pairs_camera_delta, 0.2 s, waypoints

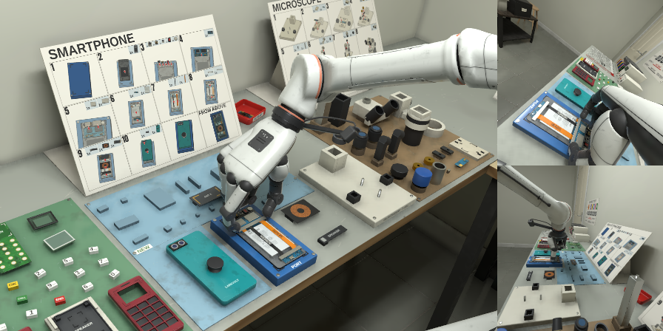R 5 103 1090, -11 82 57, -75 31 -58, 38, tips 22 26 167, 22 107 168, 9 62 99, -14 59 87, -31 56 79. Base. Camera 740, 11 -82 -57

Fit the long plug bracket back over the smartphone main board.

position x=+6 y=-7 z=-6 grip=-1 thumb thumb_x=+0 thumb_y=+0 thumb_z=+0 index index_x=+0 index_y=+0 index_z=+0 middle middle_x=+0 middle_y=+0 middle_z=+2 ring ring_x=+0 ring_y=-1 ring_z=+3 little little_x=+0 little_y=+0 little_z=+2 | base forward=+0 left=+0 turn_left=+0.0
